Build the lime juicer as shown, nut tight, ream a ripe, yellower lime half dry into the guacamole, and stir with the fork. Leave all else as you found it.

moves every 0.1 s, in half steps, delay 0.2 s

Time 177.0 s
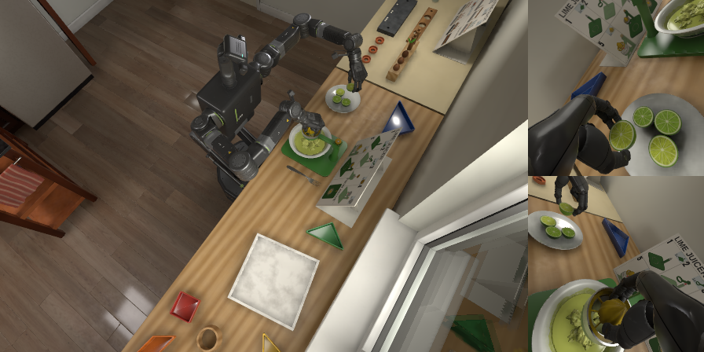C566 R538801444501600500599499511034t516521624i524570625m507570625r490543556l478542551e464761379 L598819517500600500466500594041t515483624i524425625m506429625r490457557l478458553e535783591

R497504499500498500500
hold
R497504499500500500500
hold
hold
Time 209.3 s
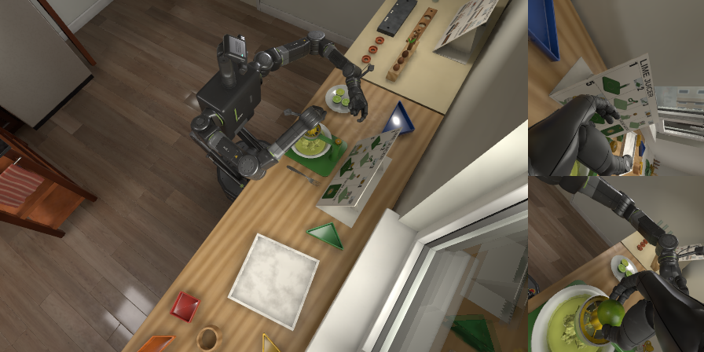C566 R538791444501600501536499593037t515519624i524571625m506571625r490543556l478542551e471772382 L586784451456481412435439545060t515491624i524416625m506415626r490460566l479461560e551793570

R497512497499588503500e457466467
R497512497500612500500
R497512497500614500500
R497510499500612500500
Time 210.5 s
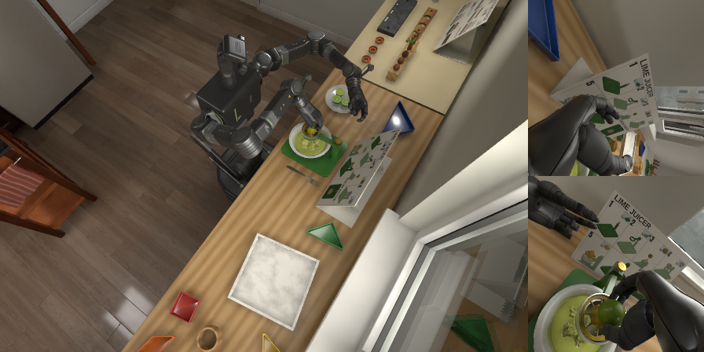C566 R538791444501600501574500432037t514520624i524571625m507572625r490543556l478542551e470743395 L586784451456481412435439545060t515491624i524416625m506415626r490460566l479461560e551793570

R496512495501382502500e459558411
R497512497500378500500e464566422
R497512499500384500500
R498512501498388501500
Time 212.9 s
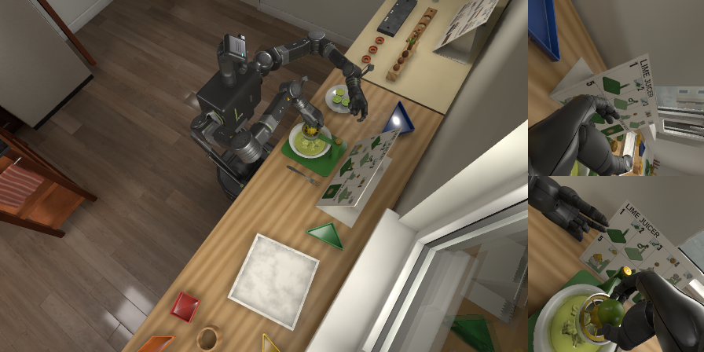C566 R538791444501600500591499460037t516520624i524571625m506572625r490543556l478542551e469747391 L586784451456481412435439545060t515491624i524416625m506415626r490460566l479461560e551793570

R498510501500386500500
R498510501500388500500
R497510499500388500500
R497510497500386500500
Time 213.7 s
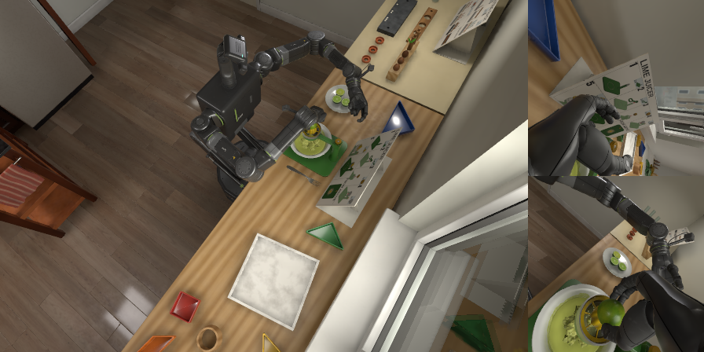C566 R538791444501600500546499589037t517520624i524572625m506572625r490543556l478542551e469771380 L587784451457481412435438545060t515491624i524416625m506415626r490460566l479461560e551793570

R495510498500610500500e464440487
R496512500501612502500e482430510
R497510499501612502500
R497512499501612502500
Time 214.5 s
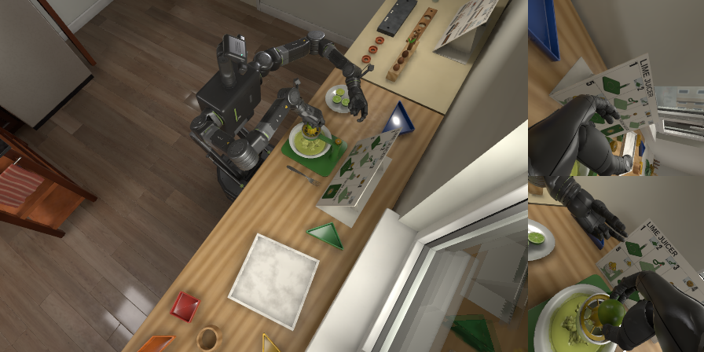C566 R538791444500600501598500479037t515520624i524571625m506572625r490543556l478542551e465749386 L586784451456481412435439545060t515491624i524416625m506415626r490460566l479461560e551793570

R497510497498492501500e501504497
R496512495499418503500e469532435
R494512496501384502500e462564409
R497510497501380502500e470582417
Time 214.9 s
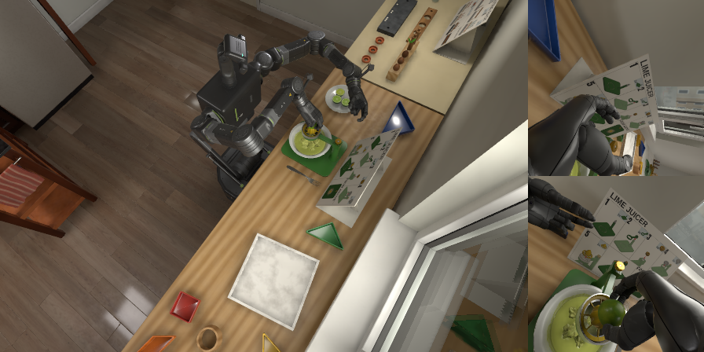C566 R538791445501600500582499442037t515520624i524571625m506572625r490543556l478542551e470743396 L587784451456481412435439545060t515491624i524416625m506415626r490460566l479461560e551793570

R497510499500382500500
R498510501500386500500
R498512501500388500500
R497510499500390500500e524584494
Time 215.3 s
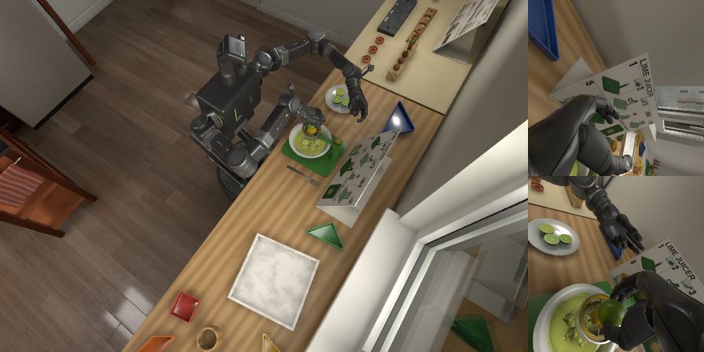C566 R538791444501600500598499519037t515520624i524571625m506572625r490543556l478542551e464756381 L586784450456481412435439545060t515491624i524416625m506415626r490460566l479461560e551793570

R498510496500386500500e545584517
R498510496500394500500
R499510498500462500500
R497510499501546502500
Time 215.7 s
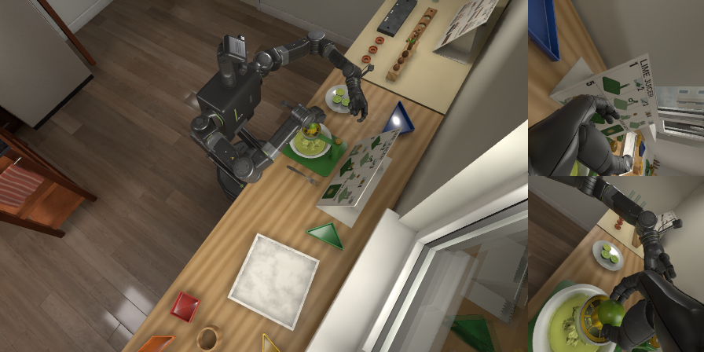C566 R538791444501600500558500581037t515520624i524571625m506572625r490543556l478542551e467771379 L586784451457481412435439545060t515491624i524416625m506415626r490460566l479461560e551793570

R495510498501598502500
R495510498500610500500
R497510499500612500500
R497510499501612502500e499430522
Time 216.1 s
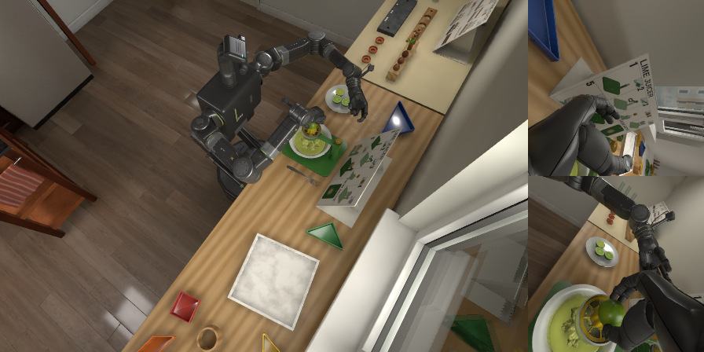C566 R538791444501600500579499561037t514520624i524571625m506572625r490543556l478542551e467771378 L586784451456481412435439545060t515491624i524416625m506415626r490460566l479461560e551793570

R497512499501614502500e513420545
R497512499499618503500e526418565
R499510498498622501500e541430584
R498510496498622501500e547446593
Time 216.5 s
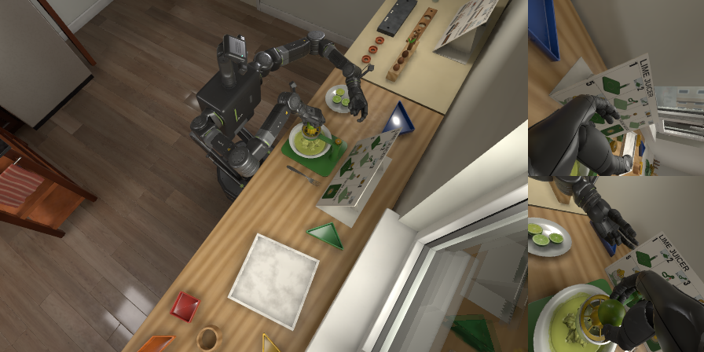C566 R538791444501600501599499489037t514520624i524571625m506572625r490543556l478542551e465757382 L586784451456481412435439545060t515491624i524416625m506415626r490460566l479461560e551793570

R498510496498580501500e527454571
R497510497498494501500e489478505
R496510495499420503500e463518440
R494512496501384502500e458552414
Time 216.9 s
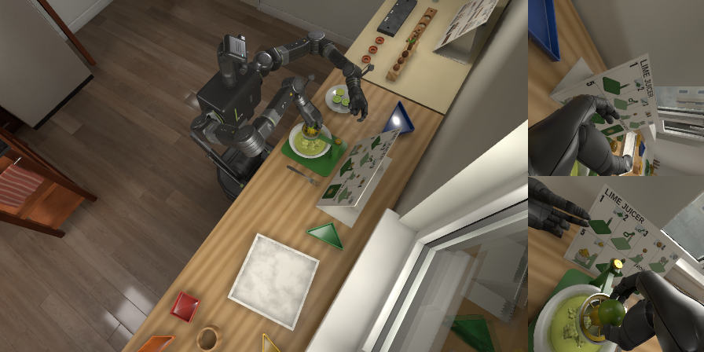C566 R538791445501600500573499431037t514520624i524571625m506572625r490543556l478542551e472744397 L587784451456481412435439545060t515491624i524416625m506415626r490460566l479461560e551793570

R496512495501378502500
R497510499500384500500
R498510501500388500500
R498510501500390500500
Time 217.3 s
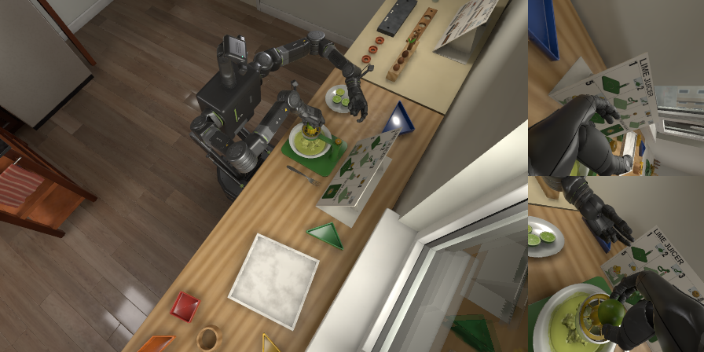C566 R538791444500600500600500500037t515520624i524571625m506572625r490543556l478542551e464751384 L586784450456481412435439545060t515491624i524416625m506415626r490460566l479461560e551793570

R497510499500392500500
R498510496500390500500
R498510496500388500500e548550529
R497510499500420500500
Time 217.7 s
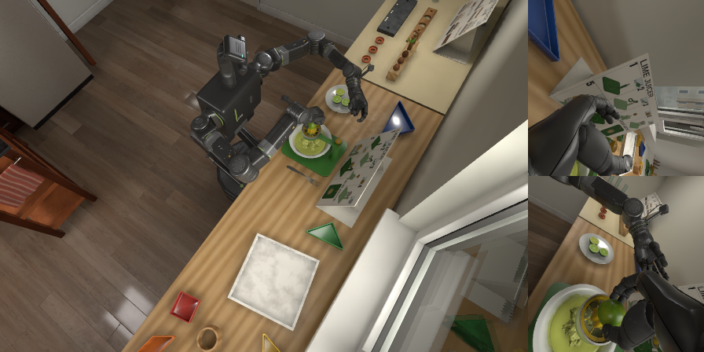C566 R538791444501600500580500560037t515520624i524571625m506572625r490543556l478542551e464765378 L586784451457481412435439545060t515491624i524416625m506415626r490460566l479461560e551793570

R497510499500462500500
hold
hold
R497510499
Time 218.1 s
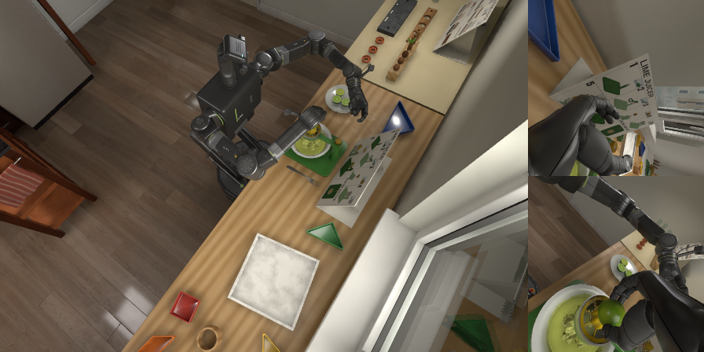C566 R538791444501600500536499593037t515520624i524571625m506572625r490543556l478542551e471771382 L587784451456481412435438545060t515491624i524416625m506415626r490460566l479461560e551793570

hold
hold
hold
hold
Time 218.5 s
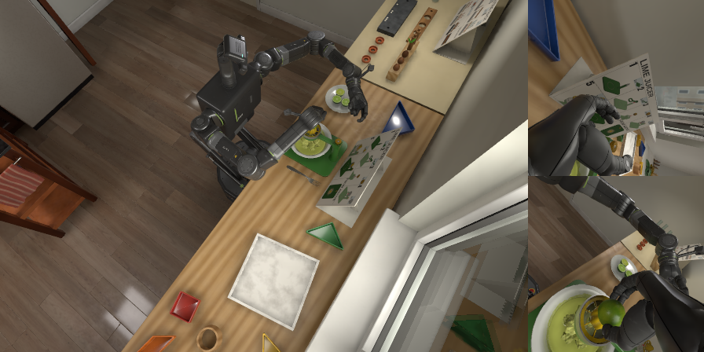C566 R538791444501600500536499593037t515520624i524571625m506572625r490543556l478542551e471771382 L586784451456481412435439545060t515491624i524416625m506415626r490460566l479461560e551793570

R497510499499544503500
R497510499499588503500
R497510497500610500500m500483494
R495510498500610500500e462436488
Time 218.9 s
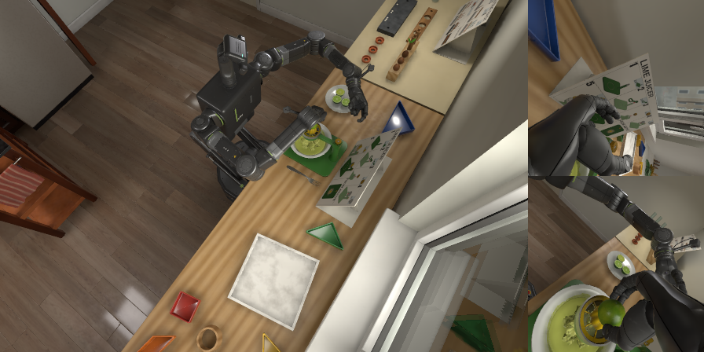C566 R538791444500600500552500585037t515520624i524571625m506572625r490543556l478542551e470770381 L587784451456481412435438545060t515491624i524416625m506415626r490460566l479461560e551793570

R497510497500608500500e476430506
R497510499500610500500e495424528
R497512499501612502500e515430548
R497510499501618502500e531430570
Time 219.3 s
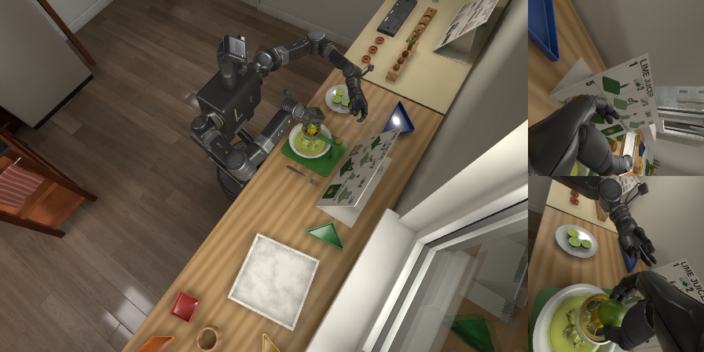C566 R538791444501600500596499527037t514520624i524571625m507572625r490543556l478542551e462758378 L586784451456481412435439545060t515491624i524416625m506415626r490460566l479461560e551794570

R499512498500622500500e540436585
R498510496498622501500
R498510496498580501500
R497510497499494503500
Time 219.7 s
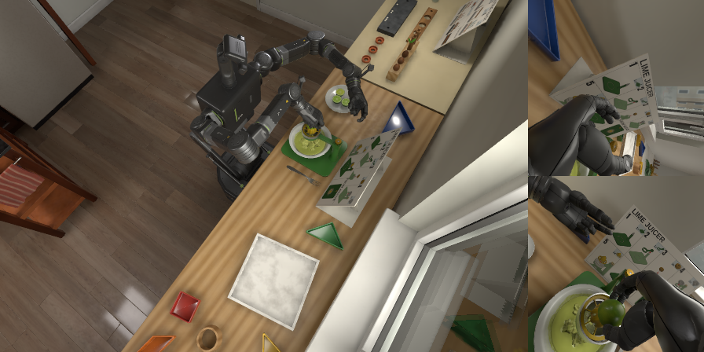C566 R538791444501600501586499449037t514520624i524571625m507572625r490543556l478542551e466744390 L586784451456481412435439545060t515491624i524416625m506415626r490460566l479461560e551793570

R496510495499418503500
R496512495499384503500e463554416
R497512497500382500500e466564423
R497510499500384500500e473572433
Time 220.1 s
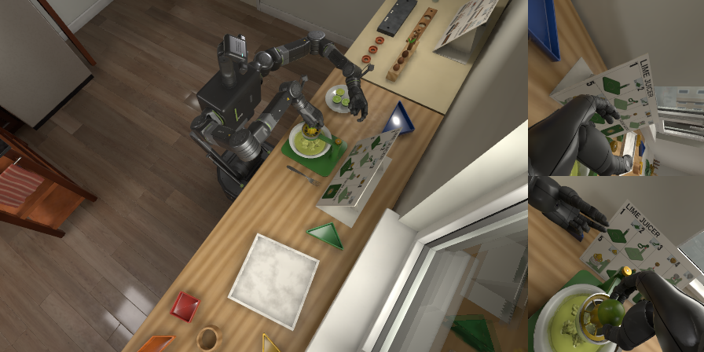C566 R538791444500600500592500460037t515520624i524571625m507572625r490543556l478542551e467744392 L586784451456481412435439545060t515491624i524416625m506415626r490460566l479461560e551793570

R497510499500386500500
R497510499500390500500
R497510499500394500500
R497510499500390500500
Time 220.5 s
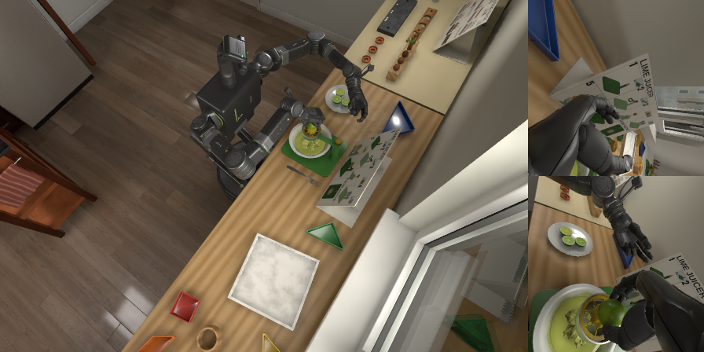C566 R538791444500600500593500537037t515520624i524571625m507572625r490543556l478542551e462756379 L586784451456481412435439545060t515491624i524416625m506415626r490460566l479461560e551793570

R497510499500390500500
R497510499500454500500
R497510499501540502500
R497510497501594502500
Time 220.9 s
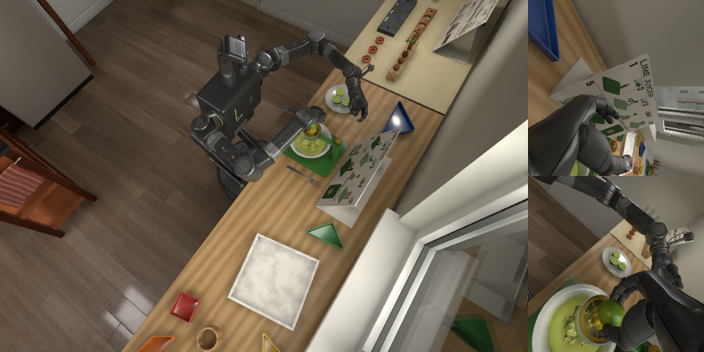C566 R538791444501600500546499589037t515520624i524571625m507572625r490543556l478542551e468769380 L587784451457481412435438545060t515491624i524416625m506415626r490460566l479461560e551793570

R497510497501606502500t504534489m499483494
R497510497500608500500
R497510499500610500500
R497510499500612500500
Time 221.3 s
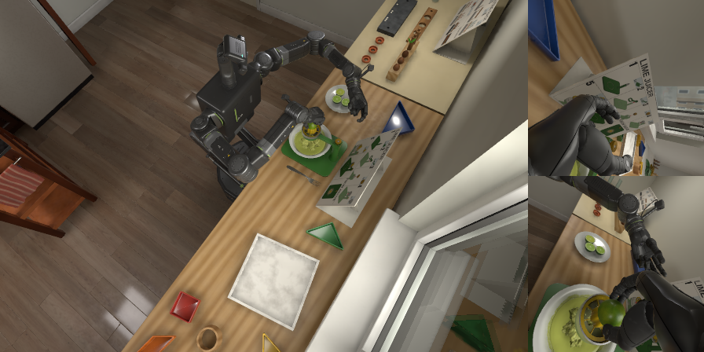C566 R538791444500600500588500548037t514520624i524571625m507572625r490543556l478542551e464764378 L586784451456481412435439545060t515491624i524416625m506415626r490460566l479461560e551793570

R497510499501616502500e526428563
R499510498499620503500e539432583
R499510498499622503500e549444596
R497510497498596501500e542466580
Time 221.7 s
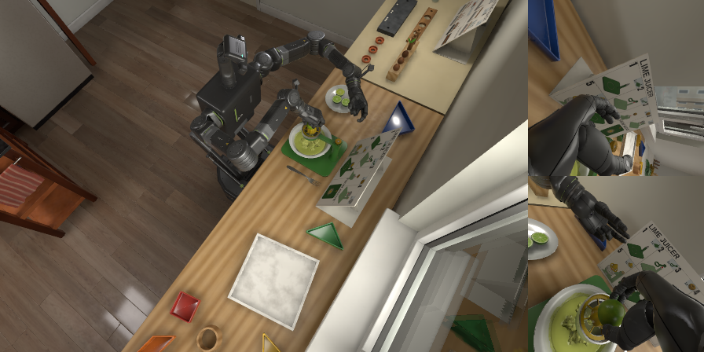C566 R538791444501600501596500473037t515520624i524571625m507572625r490543556l478542551e464749385 L586784451456481412435439545060t515491624i524416625m506415626r490460566l479461560e551793570

R497510497498512501500e508496514
R496510495498432501500e477530447
R496510495498386501500e462554414
R496510495500378500500e464566418
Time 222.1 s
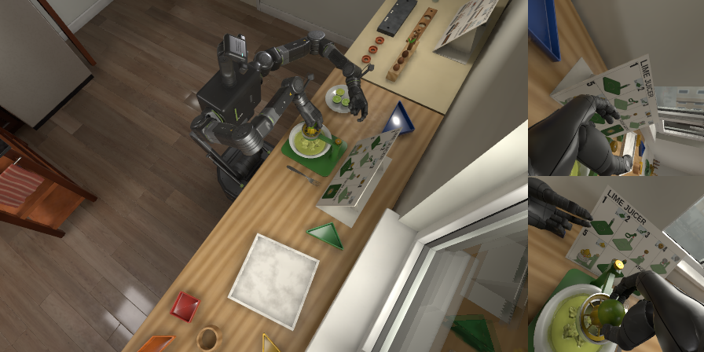C566 R538791445501600500579500439037t515520624i524571625m507572625r490543556l478542551e470742397 L587784451456481412435439545060t515491624i524416625m506415626r490460566l479461560e551793570

R497510499500382500500
R498510501500386500500
R498510501498390501500
R497510499500392500500
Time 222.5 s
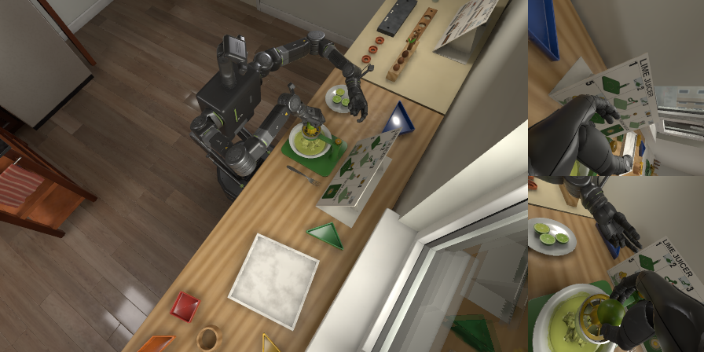C566 R538791444501600500599499515037t516520624i524571625m507571624r490543556l478542551e463753381 L586784450456481412435439545060t515491624i524416625m506415626r490460566l479461560e551793570

R497510497500390500500
R498510496501388502500
R499510498501412502500
R497510499500454500500
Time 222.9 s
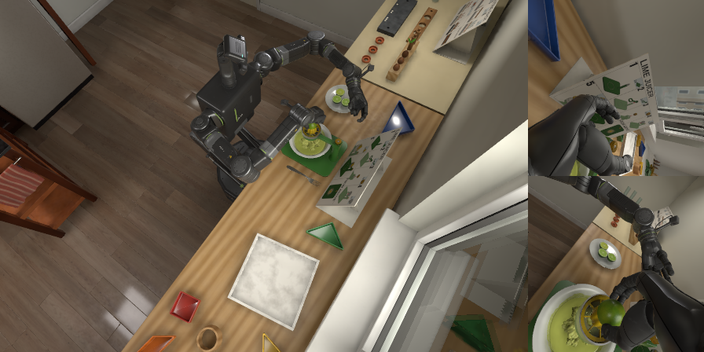C566 R538791444501600500562500578037t517520624i524571625m507571624r490543556l478542551e465767378 L586784451457481412435438545060t515491624i524416625m506415626r490460566l479461560e551793570

R496510500500486500500
hold
Rt501535489
R497504499e501492502
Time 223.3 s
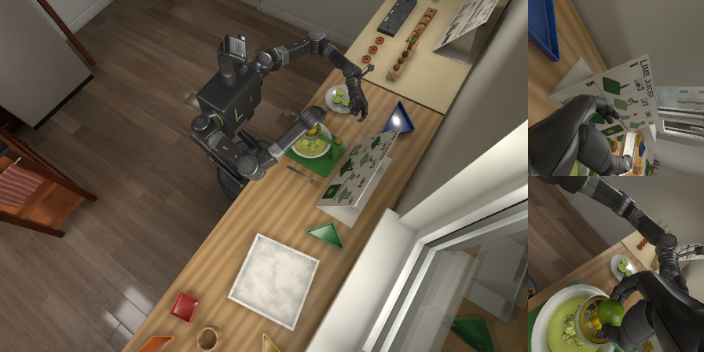C566 R538791444501600501536499593037t517520624i524571625m507571624r490543556l478542551e471772382 L587784451456481412435439545060t515491624i524416625m506415626r490460566l479461560e551793570

R497484499
R498460496500500500500
R500440496505504498500
R506434493515508495500
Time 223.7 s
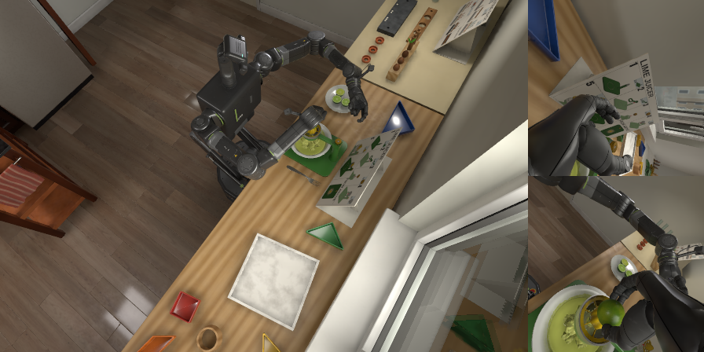C566 R538789444500600500536500593037t516520624i524571625m507571625r490543556l478542551e471770382 L587784451456481412435438545060t515491624i524416625m506415626r490460566l479461560e551793570

R517440488526514491500
R527446482538520488500
R535446476546526486500
R539446474552530484500e480536474
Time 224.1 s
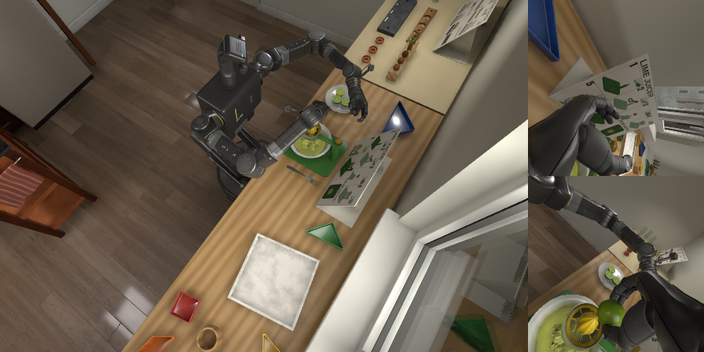C566 R541777443505599513542486590037t516520624i524571625m507572625r490543556l478542551e470768382 L586784451456481412435439545060t515491624i524416625m506415626r490460566l479461560e551793570

R545454474554530485500e484548479
R549468472556528488500e489558485
R557486471559526489500e499570494
R562500468560526491500
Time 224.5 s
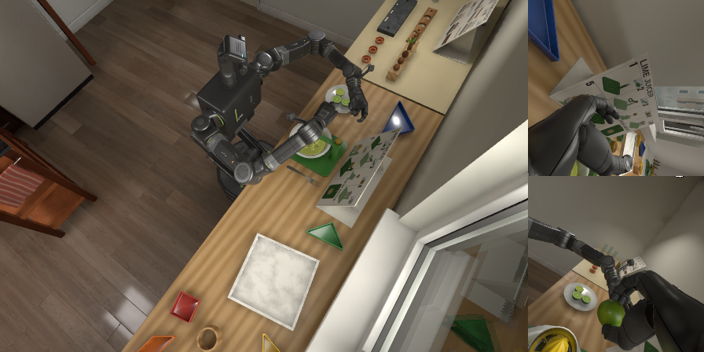C566 R550767439520587544555453569037t515519624i524571625m507572625r490543556l478542551e467775378 L586784451456481412435439545060t515491624i524416625m506415626r490460566l479461560e551793570

R562518468559522496500
R558530472560520498500
R553544477563518499500
R546552480560516498500
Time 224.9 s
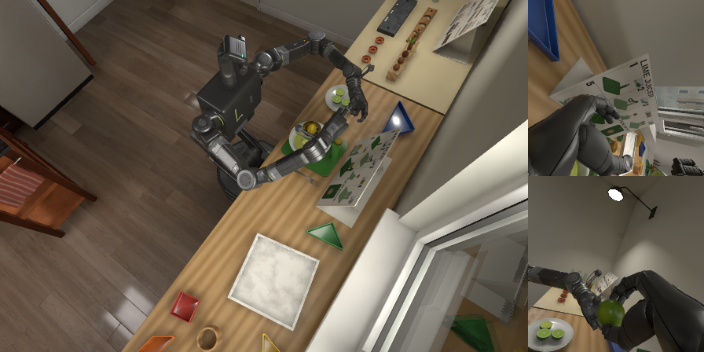C566 R563767434533562571561429534037t515519624i524571625m507572625r490543556l478542551e467790378 L587784451457481412435438545060t515491624i524416625m506415626r490460566l479461560e551793570

R538554481555512500500
R530548484546510500500
R522532490533506501500
R513522494522504499500
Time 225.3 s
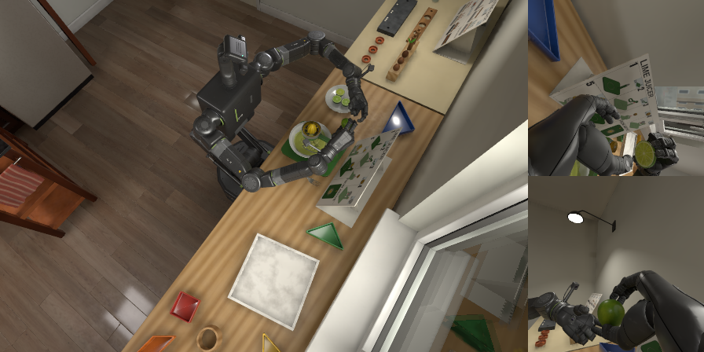C566 R573776430541531586563422498037t515519624i524571625m507572625r490543556l478542551e469811385 L587784451456481412435438545060t515491624i524416625m506415626r490460566l479461560e551793571

R504508498511502500500
hold
hold
hold
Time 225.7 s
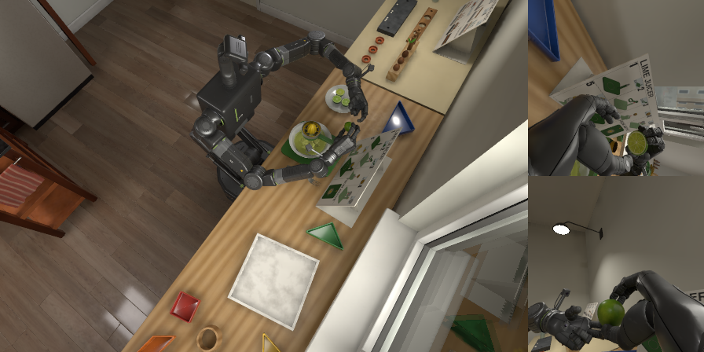C566 R576780429543519588563423485037t515519624i524571625m507572625r490543556l478542551e470820392 L587784451456481412435438545060t515491624i524416625m506415626r490460566l479461560e551793571

L496498495
L487494480t500502500i500498500m500498500
L475490458
L468488442
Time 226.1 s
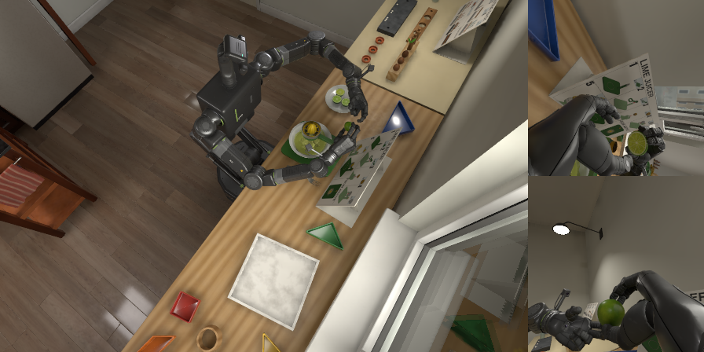C566 R576780429543519588563423485037t515519624i524571625m507572625r490543556l478542551e470820392 L586784450456481412435438545060t515491624i524416625m506415626r490460566l479461560e551793570

L466488438
L471488445
L477488458
Rt501535489i498483496 L481490467
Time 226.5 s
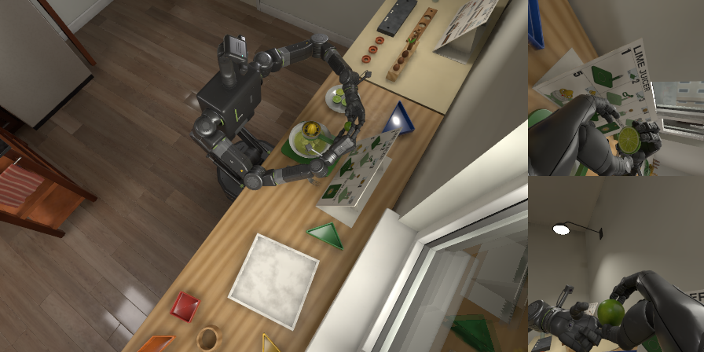C566 R576780429543519588563423485037t515519624i524571625m507572625r490543556l478542551e470820392 L581783439456481412436438545063t515492624i524414625m506414626r490460566l479461560e554793564

L482492475
L488494483
hold
hold
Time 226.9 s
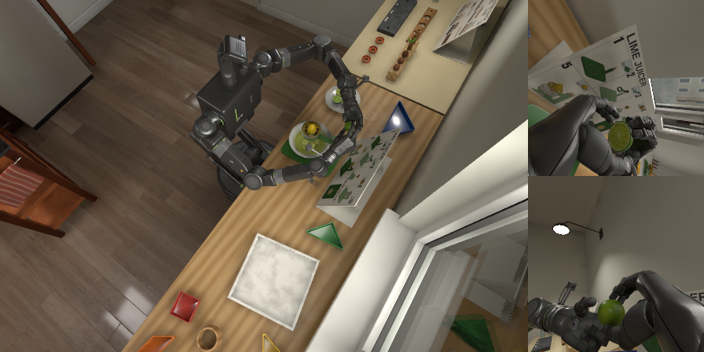C566 R576780429543519588563423486037t514519624i524571625m507572625r490543556l478542551e470820392 L578781433456481412435439545063t515492624i524414625m506414626r490460566l479461560e556791559

Lt500496500i500503500m500503500
Lt500494500i500505500m500505500
Rt505535489 Lt500494500i500505500m500505500
Lt500495500i500505500m500505500
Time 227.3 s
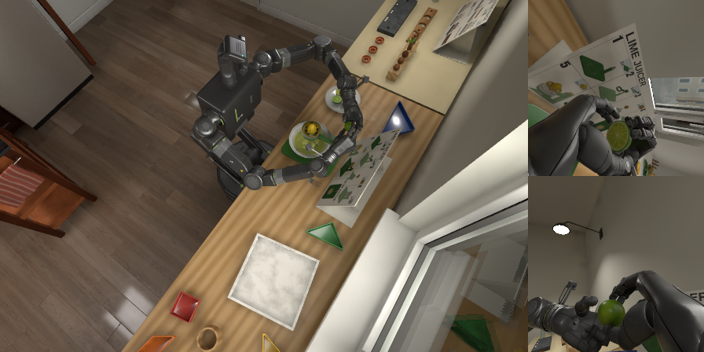C566 R576780429543519588563423486037t513519624i524571625m507572625r490543556l478542551e470820392 L578781432456481412435438545060t515490624i524416625m506415626r490460566l479461560e557791559

Lt500496500i500505500m500505500
Lt500496500i500505500m500505500
Lt500497500i500505500m500505500
Lt500496500i500505500m500506500
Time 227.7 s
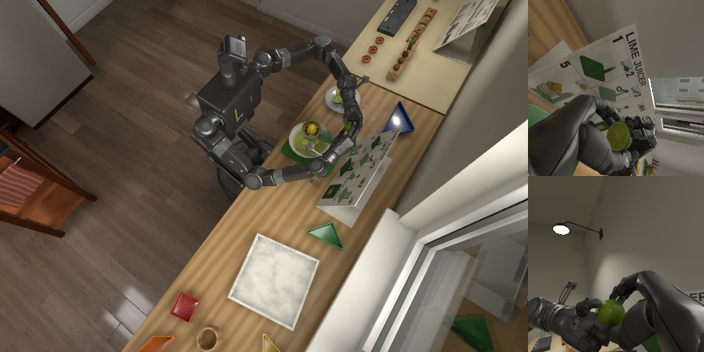C566 R576780429543519588563423486037t514519624i524571625m507572625r490543556l478542551e470820392 L578781432456481412435438545047t515484624i524422625m506422626r490460566l479461560e557791559

Lt500499500i500501500m500501500
Lt500495500i500502500m500502499r500500499l500500499
Lt500493499i499503499r500500497l501500497
Lt500492499i499505499m500504499
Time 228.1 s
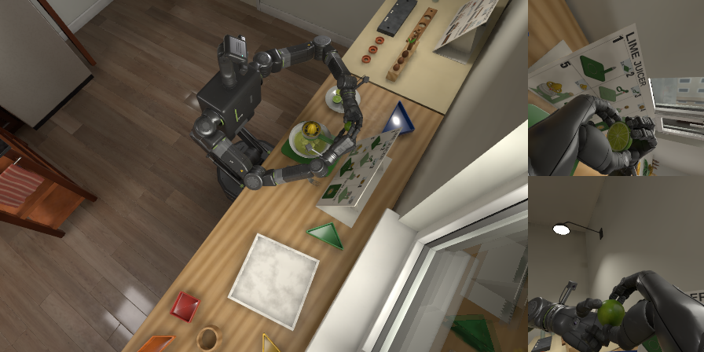C566 R576780429543519588563423486037t514519624i524571625m507572625r490543556l478542551e470820392 L578781432456481412435438545044t515484624i524424626m506425626r490460566l478461560e557791559

Lm500505499r500500497l501499497
Lr500500497l501500497
Lr500500497l500500498
Lr500500497l500500498
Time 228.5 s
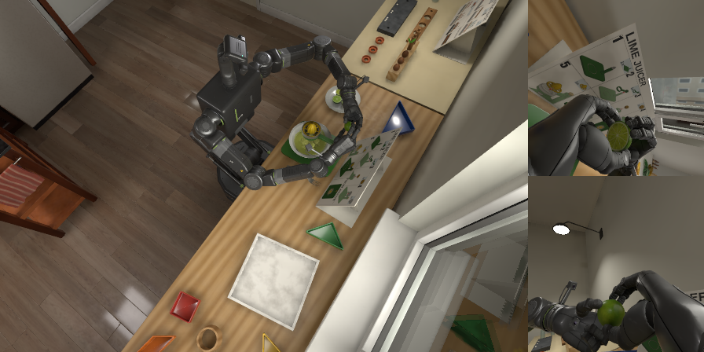C566 R576780429543519588563423486037t514519624i524571625m507572625r490543556l478542551e470820392 L578781432456481412435438545043t515483624i524425625m506425625r490460562l479460556e557791559

Rt502518496i499491498m499491497
Rt501500500i500499500m500499500
Rt500499500i500501500m500501500 Lm500504499r500499499l500499499
Rt500499500i500502500m500502500
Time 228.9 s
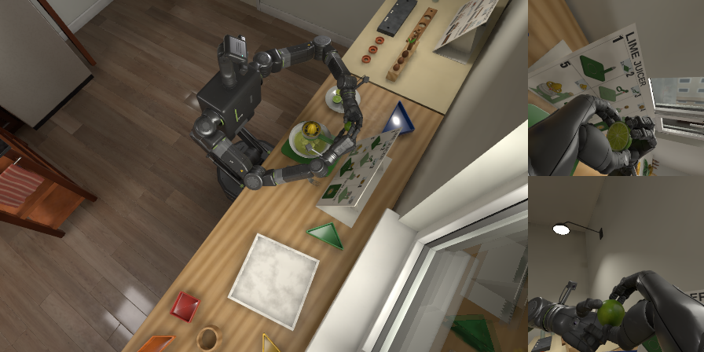C566 R576780429543519588563423486038t515519624i524571625m506572625r490543556l478542551e470820392 L578781432456481412435438545042t515483624i524425625m506425625r490460559l479460554e557791559

Ri500502500m500502500
Rt500499500i500502500m500502500 Lr499499499l500499499
Rt500494500i499508500m500508500r500498503l501498503
Rt500493500i499509500m500508500r500499503l500499503
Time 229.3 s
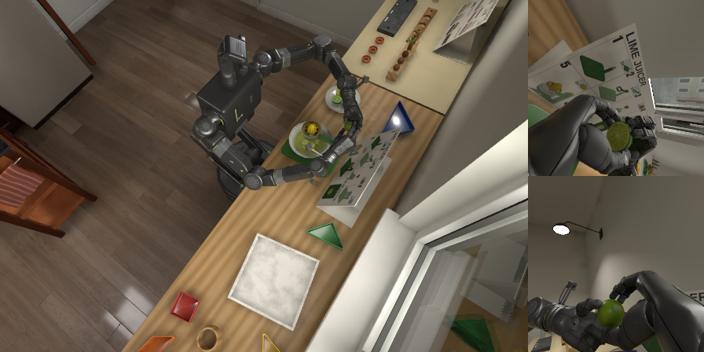C566 R576780429543519588563423486043t515516624i525574625m506575625r490543556l478542551e470820392 L578781432456481412435438545042t515482624i523425625m506425625r490459558l479459553e557791559

Rt500496500i499506500m500505500r500498506l500499503
Rr500499504l501497504
Rt500501500l501498504 L504500514
Rr500500502 L515506539
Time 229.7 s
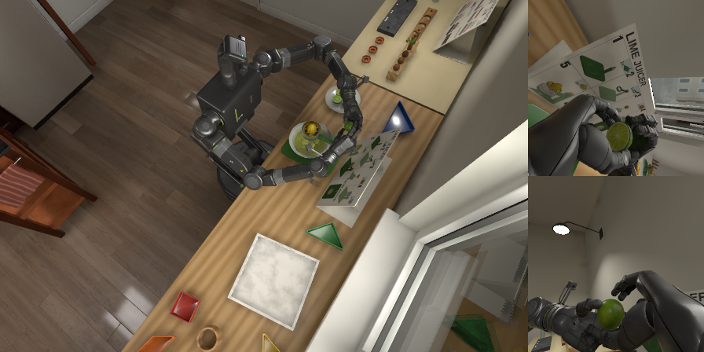C566 R576780429543519588563423486057t514510624i524582625m507582625r490541561l478541554e470820392 L578781432456481412435438545042t515482624i523425625m506425625r490459558l478459552e557791559

R491496495494500496500r500500502l500500502e498492490 L525510561504500494500
R481496487483500492500r500500502 L528512573509504481500
R466494471470498487500r500500502l500500502 L523512573515506465500
R453496457458496484500 L519514573520510452500
